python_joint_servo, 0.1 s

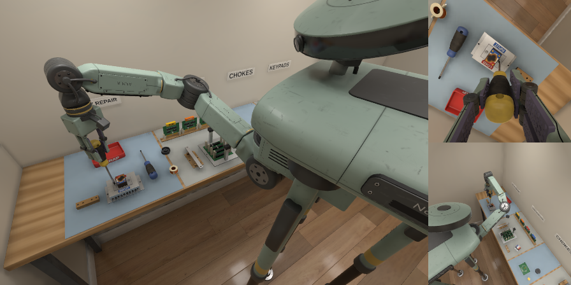R joints 5 107 -73 83 -74 109 -118, 642 336 206, 0 0 -100, -36 93 0, 31. Torso joints 593. Base. Camera 66 419 637, 53 -56 -64, -71 -70 3
arm.servo_j([0.084, 1.872, -1.270, 1.444, -1.294, 1.897, -2.061])
arm.gripper.move(0.031)
torso.move(0.593)
base.move(0.000, 0.000, 0.000)

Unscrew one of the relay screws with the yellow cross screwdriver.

arm.servo_j([0.084, 1.874, -1.270, 1.447, -1.295, 1.897, -2.054])
arm.gripper.move(0.000)
